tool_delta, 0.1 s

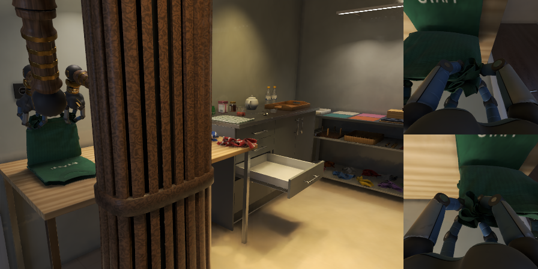R -719 272 1533, -30 91 29, -95 -30 -6, 13, tips 0 -17 174, 13 -3 172, -1 15 173, -15 0 173. L -848 273 1401, -30 91 29, -3 29 -96, 12, tips 0 18 174, 14 3 173, -1 -14 173, -12 0 171. Base. Camera 1319, 0 22 98, 100 0 0

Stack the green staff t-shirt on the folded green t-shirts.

R509491503498499500487t500520486i472503479m501469476r531500477 L509510503502498500488t500479486i469496477m500530477r528500479 B500500500
